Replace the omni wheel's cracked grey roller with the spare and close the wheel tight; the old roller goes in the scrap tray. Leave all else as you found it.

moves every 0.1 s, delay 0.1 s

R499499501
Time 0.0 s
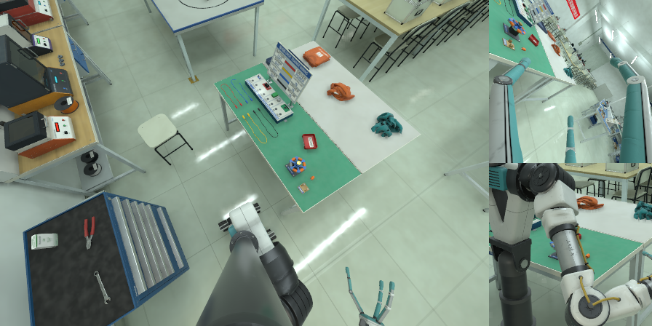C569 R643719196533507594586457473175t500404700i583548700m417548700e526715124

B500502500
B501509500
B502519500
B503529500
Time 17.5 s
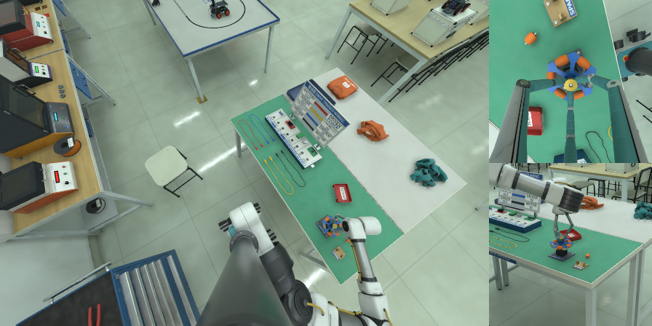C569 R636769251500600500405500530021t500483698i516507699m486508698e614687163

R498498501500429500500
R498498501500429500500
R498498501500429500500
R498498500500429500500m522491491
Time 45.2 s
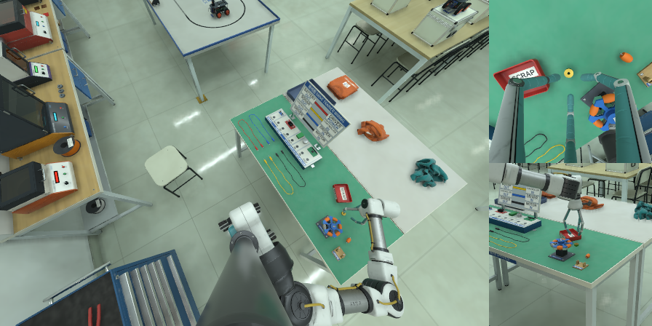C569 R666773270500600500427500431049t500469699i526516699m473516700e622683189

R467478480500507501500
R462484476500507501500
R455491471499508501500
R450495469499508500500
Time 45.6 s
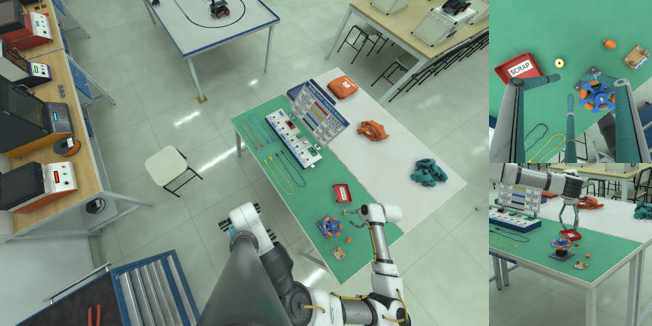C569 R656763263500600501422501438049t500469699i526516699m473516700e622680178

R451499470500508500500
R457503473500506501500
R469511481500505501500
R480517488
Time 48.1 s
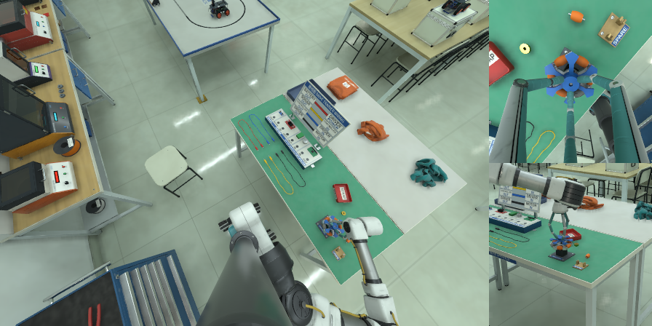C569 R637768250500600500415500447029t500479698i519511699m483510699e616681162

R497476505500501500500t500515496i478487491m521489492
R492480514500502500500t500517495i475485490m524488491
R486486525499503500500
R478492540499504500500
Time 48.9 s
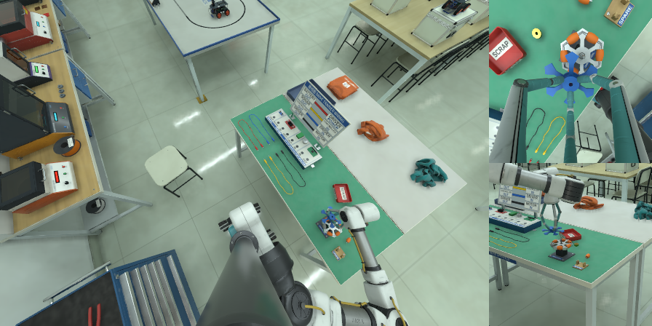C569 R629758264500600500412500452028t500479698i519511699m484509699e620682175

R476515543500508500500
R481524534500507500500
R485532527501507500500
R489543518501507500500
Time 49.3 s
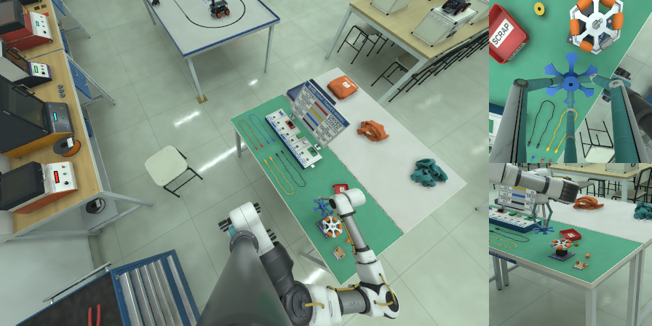C569 R621762279500600500408499460028t500479698i519511699m484509699e621688190

R493549511501507499500
R495552505500506499500m524489491e490522506
R498548502500505499500
R498539501
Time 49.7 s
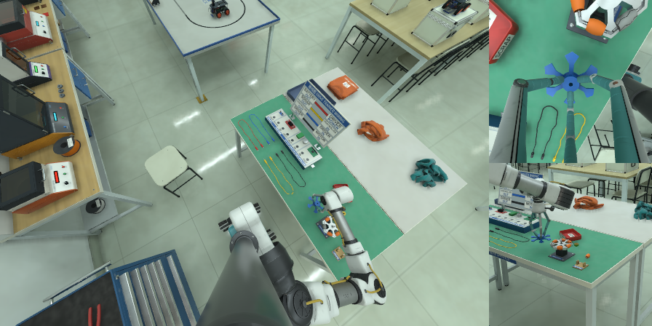C569 R618778285499600500405499469028t500479698i519511699m484509699e618696194

R499529500501502500500
R499518500
R499512500t500513496i481489492m518492493
Rt500504499i493496498m506497498
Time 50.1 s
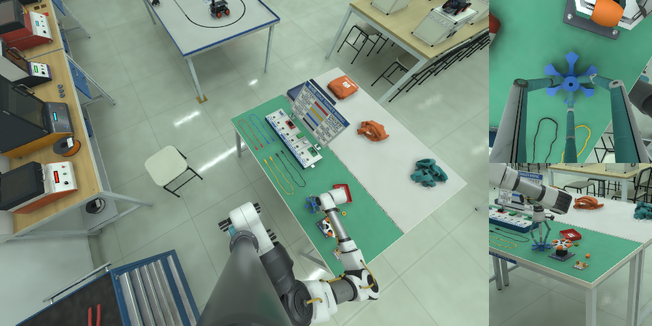C569 R618789286500600500404500471028t500479698i519511699m484510699e615700195

Rt500499500i501500500m499500500
Rt500499500i501500500m499500500
Rt500498500i501501500m499501500
Rt500498500i502501500m498501500
Rt500497500i503502500m497502500
Rt500498500
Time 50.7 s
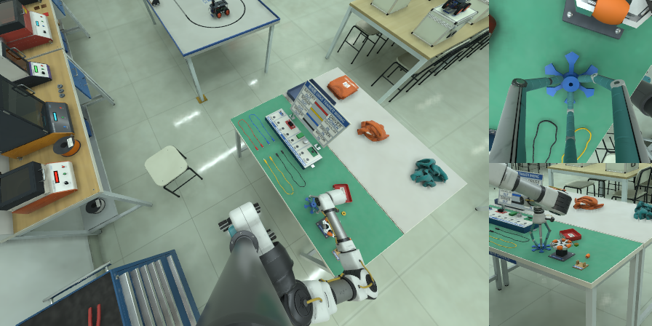C569 R618791286500600501404500472034t500476698i521512699m481511699e615701195

Ri502501500m496502500
Rt500499500
Rt500498501
Rm499501500
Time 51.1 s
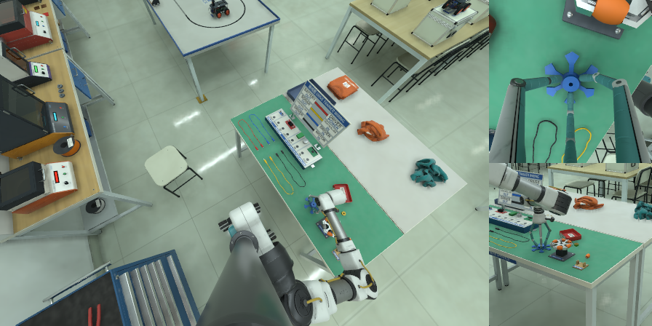C569 R618791286500600501404500472040t500474698i524514699m477513699e615701195

Rm499501501
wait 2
R499495501t500498500i502501500m499501500
R499489501
R499478501499501499500
R498469500499502499500t500503500i498499500m503498500
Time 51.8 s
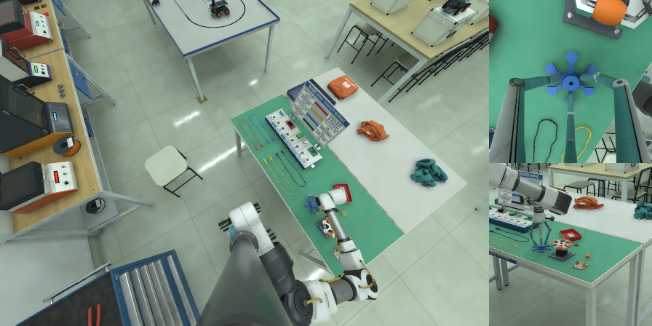C569 R618789286500600501404500472047t500470699i526515699m475515700e615700195

R498460498499503498500t500505500i496498500m505497500
R498456496500504498500t500505500
R500454490500506497500t500504500i496498500
R500456484500507497500t500505499i494496499m507496498
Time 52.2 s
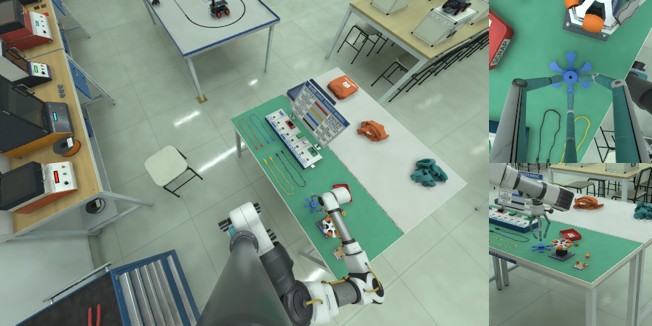C569 R618777285502600500403502475037t500475699i522513699m479512700e617696194

R501463475500507496500t500501500i499499500m501499500
R502470469500507496500m499500500
R503480462500507496500
R504486457500508496500
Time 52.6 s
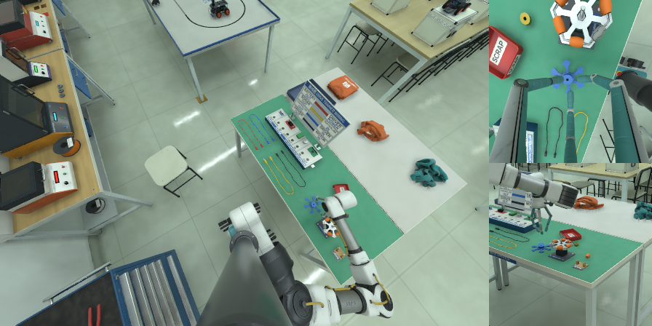C569 R619766278506600501402506482032t500477699i520511699m481511699e619691186

R504493450500508496500
R505497446501509496500
R504502448501508497500
R504506455500506497500
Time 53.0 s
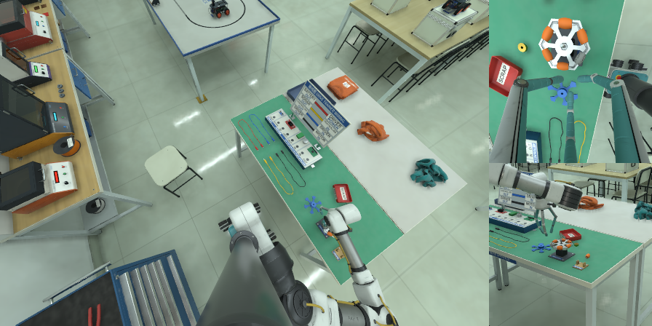C569 R622763260511599501401511493034t500477699i520512699m480511699e617688171

R502513469500504498500
R501518482500503498500
R500519492
R499516498
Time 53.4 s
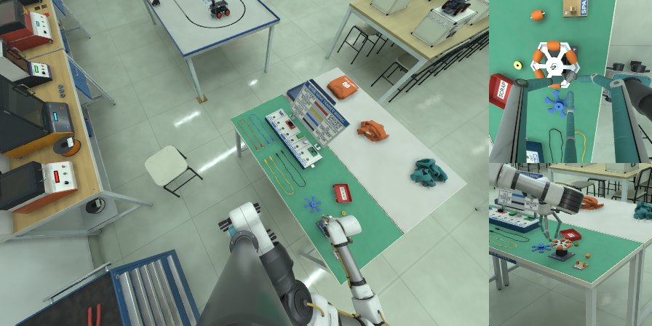C569 R623767251513599501401513498034t500477699i520512699m480511699e613688160

R499510500
hold
hold
hold
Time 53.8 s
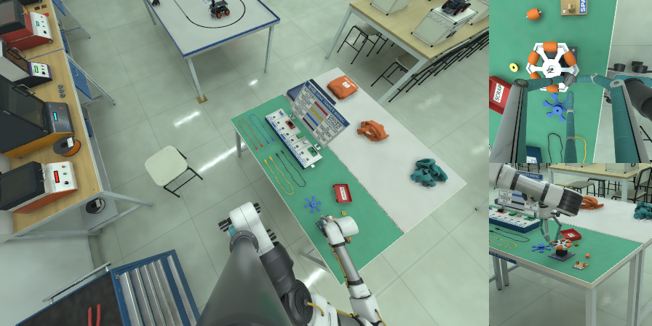C569 R623771250514599501401514498034t500477699i520512699m480511699e612689159

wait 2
R498502501
R498506501500501500500
R498510501
R499511501
R499510500
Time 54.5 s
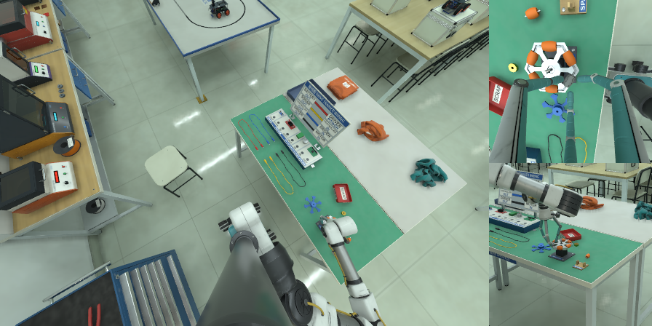C569 R623772250514599501401514499034t500477699i520512699m480511699e612690159

R499507500
R499504500
hold
hold
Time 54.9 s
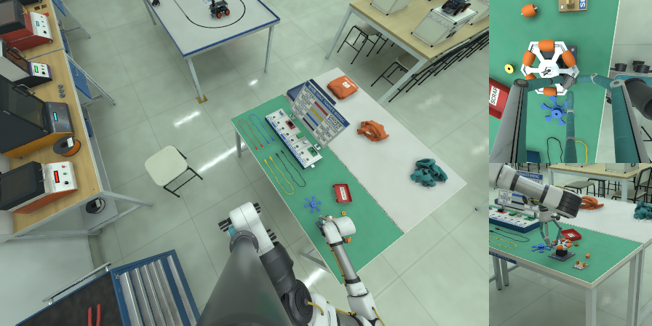C569 R623776250514599501401514499034t500477699i520512699m480511699e611692160

Rt500502500i498499500m502499500
Rt500508500i494496500m507496500
Rt500501500i499499500m501499500
Rt500504498i495497498m506497498
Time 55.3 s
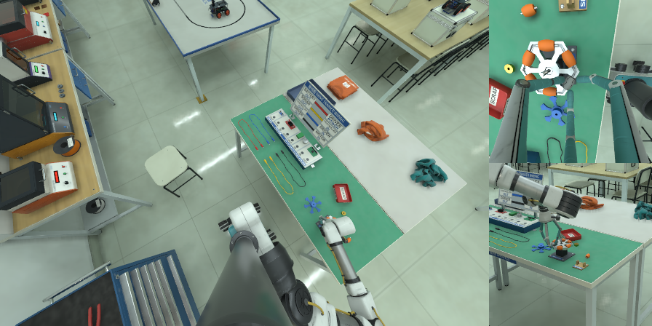C569 R623776250514599501401514499026t500481700i517510699m484509699e611692160

Rt500508497i491495496m509495496
Rt500512497i486492496m514492496
Ri489493497m510493497
Ri493493498m507493497
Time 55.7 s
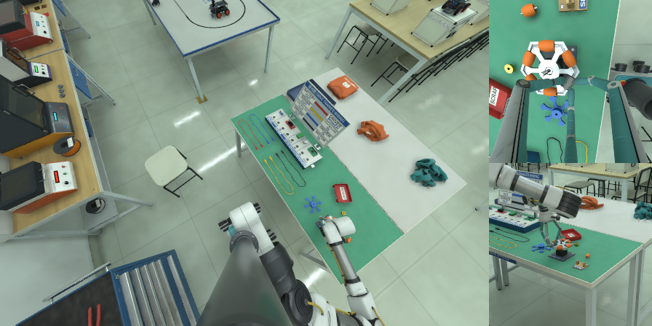C569 R623776250514599501401514499018t500482699i512509697m489508698e611692160

Rt500511497i495492498
Rm505492498
hold
hold
Ri495491497m505491497
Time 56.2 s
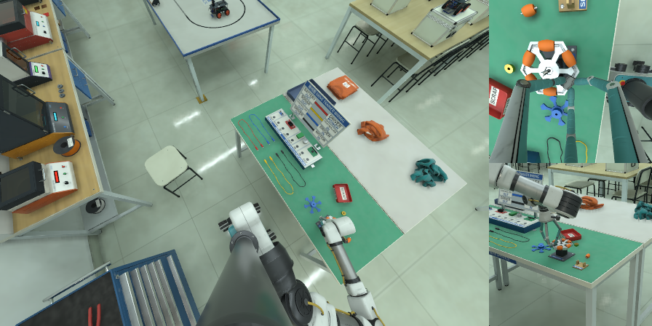C569 R623776250514599501401514499018t500482699i512509698m489508698e611692160

hold
R499500500
hold
Rt500511497i496491498m504492498
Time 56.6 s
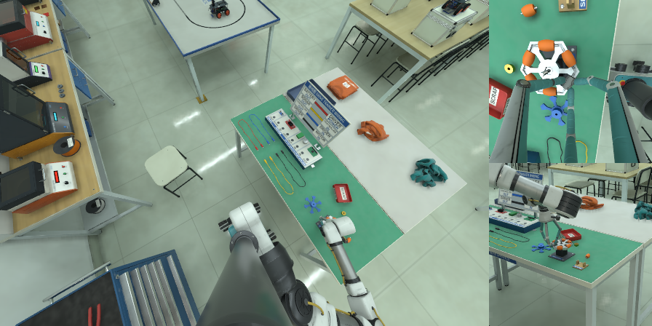C569 R623776250514599501401514499018t500482699i512508698m489507698e611692160

R499500501
hold
hold
Ri497491498m503491498
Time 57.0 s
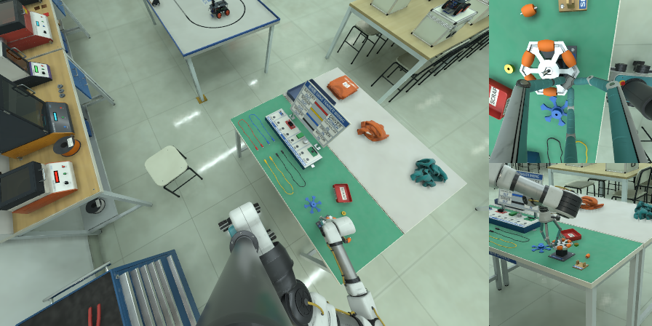C569 R623776250514599501401514499018t500481699i512508698m489507698e611692160

hold
R498497500
R499492500
R499487500
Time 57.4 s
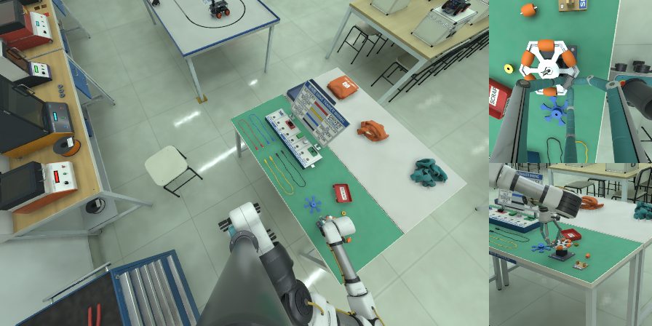C569 R623776250514599501401514499018t500481699i512507698m489507698e611692160

R499481500t500512496i498491498m502492498
R500476502501503499500
R502471505502506497500e504487496
R507472511506511495500
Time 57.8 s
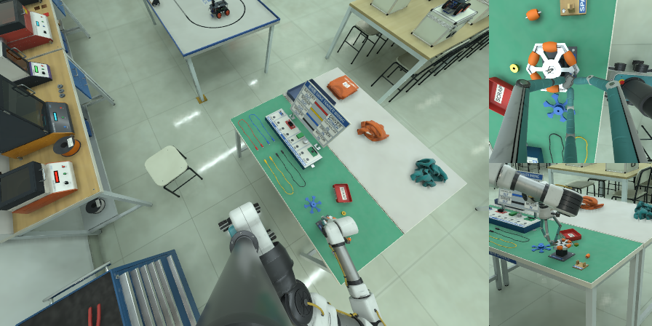C569 R623770250514599501401514500018t500481699i512507698m489507698e612690159

R515477520510515492500
R524485530516521488500
R532493539523527484500
R537498545531533482500
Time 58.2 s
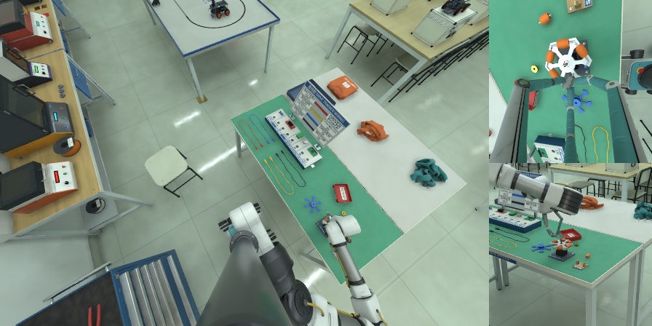C569 R630763258525596510405522521018t500481699i512507698m489507698e613689160

R539501547536536483500
R540502549540538487500
R543502552541538493500
R545501554540539501500
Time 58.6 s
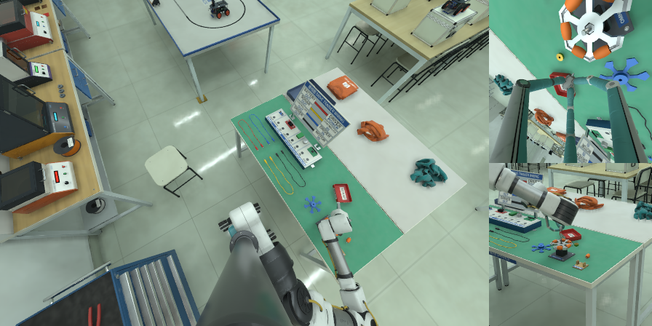C569 R645763275548582530427519565018t500481699i512507698m489507698e608700162

R548500556537538509500
R549500556532537516500
R549500555526535521500
R544505551521531522500
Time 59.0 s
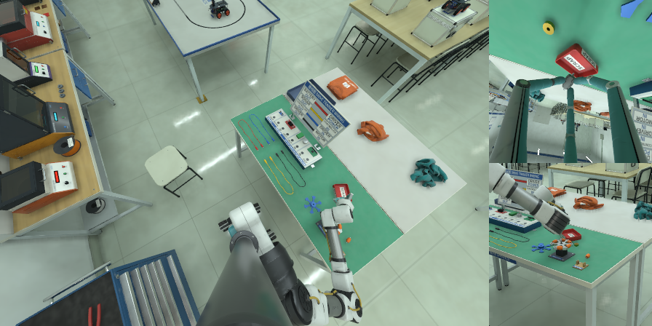C569 R661763294555574539462481591018t500481699i512507698m489507698e603713174

R538513544516526520500
R528524534513521516500e498506548
R519532523510517512500
R510533513508513508500
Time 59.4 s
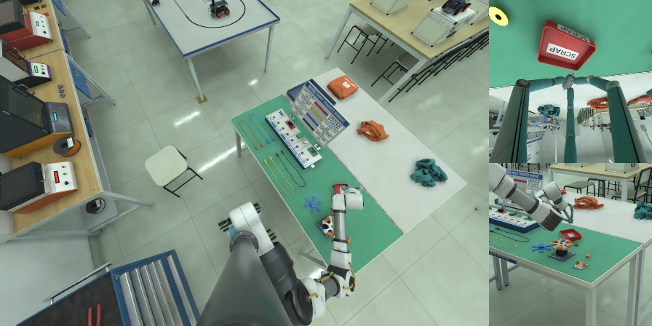C569 R673767306550578537494460592018t500481699i512507698m489507698e603717195

R504527506506508504500
R500518502
R499508500502502500500
hold
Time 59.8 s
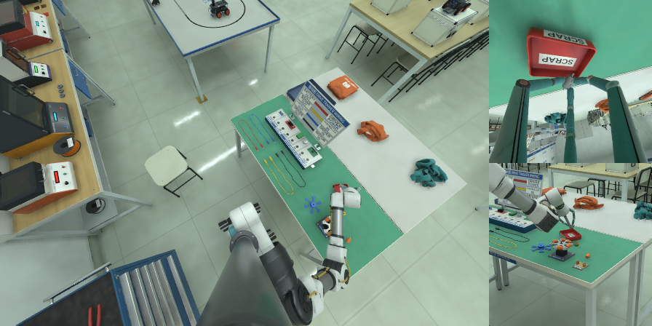C569 R675778309548579538508453588018t500481699i512507698m489507698e600720200

hold
hold
R499503500
R499508501
R498516501
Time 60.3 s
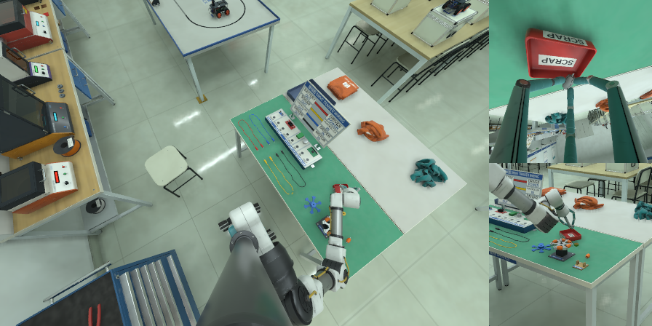C569 R676779309548579538508453588018t500481699i512507698m489507698e600721200

R498522502
R497523501
R498520500
R498514501
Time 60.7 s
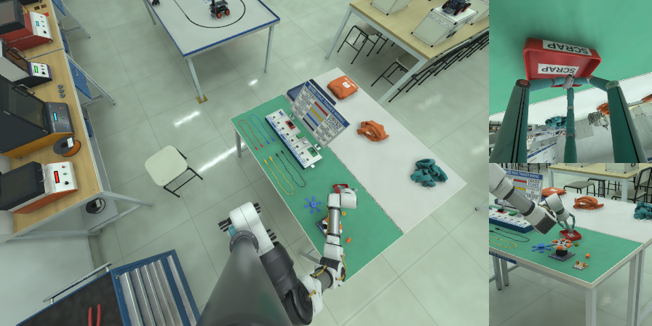C569 R675786310548579538508453588018t500481699i512507698m489507698e598722202

R499509501t500510497i498494499m501494499
R499505501t500503499i499498500m500498500
Rt500499500i501500500m499500500
Rt500499500i501500500m499501500
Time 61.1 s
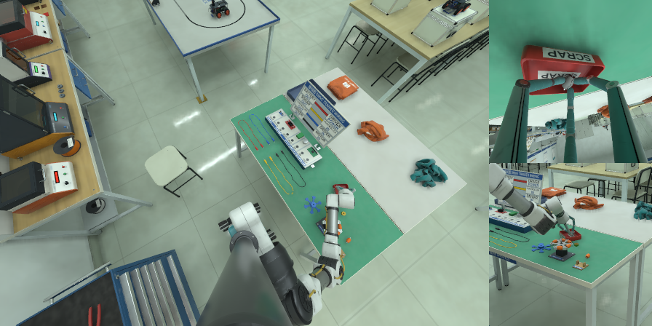C569 R675789310548579538508453588019t500480699i513507698m488507698e597723203

Rt500499500i502501500m498501500
Rt500498500i503501500m498501500
Rt500496500i504502500m497501500
Rt500497500i505502500m494503500
